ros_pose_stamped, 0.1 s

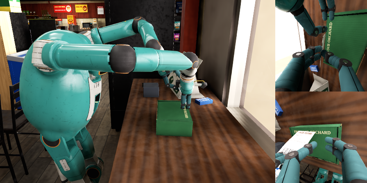R 568 -78 153, 4 40 -91, -5 -91 -40, 20, tips 0 -19 146, 12 18 147, -12 18 147. L 546 1 206, 55 -3 -83, -83 2 -56, 0, tips 0 7 145, 12 -5 147, -12 -7 146. Base. Camera 428 -1026 527, -8 94 -32, 100 8 -1
right_pose: {position: {x: 0.5678, y: -0.0777, z: 0.1534}, orientation: {x: -0.978, y: 0.028, z: -0.013, w: 0.206}}
right_gripper: {position: 0.0199}
right_thumb: {thumb_x: 0.0000, thumb_y: -0.0190, thumb_z: 0.1456}
right_index: {index_x: 0.0115, index_y: 0.0178, index_z: 0.1468}
right_middle: {middle_x: -0.0115, middle_y: 0.0181, middle_z: 0.1469}
left_pose: {position: {x: 0.5464, y: 0.0012, z: 0.2063}, orientation: {x: -0.666, y: 0.688, z: -0.211, w: 0.199}}
left_gripper: {position: 0.0000}
left_thumb: {thumb_x: 0.0000, thumb_y: 0.0071, thumb_z: 0.1447}
left_index: {index_x: 0.0115, index_y: -0.0051, index_z: 0.1465}
left_middle: {middle_x: -0.0115, middle_y: -0.0066, middle_z: 0.1457}
base: {forward: 0.0000, left: 0.0000, turn_left: 0.000}

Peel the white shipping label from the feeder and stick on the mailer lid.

right_pose: {position: {x: 0.5676, y: -0.0778, z: 0.1532}, orientation: {x: -0.978, y: 0.028, z: -0.012, w: 0.206}}
right_gripper: {position: 0.0198}
right_thumb: {thumb_x: 0.0000, thumb_y: -0.0193, thumb_z: 0.1457}
right_index: {index_x: 0.0115, index_y: 0.0176, index_z: 0.1470}
right_middle: {middle_x: -0.0115, middle_y: 0.0178, middle_z: 0.1473}
left_pose: {position: {x: 0.5416, y: -0.0045, z: 0.1847}, orientation: {x: -0.670, y: 0.683, z: -0.209, w: 0.203}}
left_gripper: {position: 0.0004}
left_thumb: {thumb_x: 0.0000, thumb_y: -0.0002, thumb_z: 0.1407}
left_index: {index_x: 0.0115, index_y: 0.0018, index_z: 0.1432}
left_middle: {middle_x: -0.0115, middle_y: -0.0014, middle_z: 0.1432}
base: {forward: 0.0001, left: 0.0000, turn_left: 0.000}
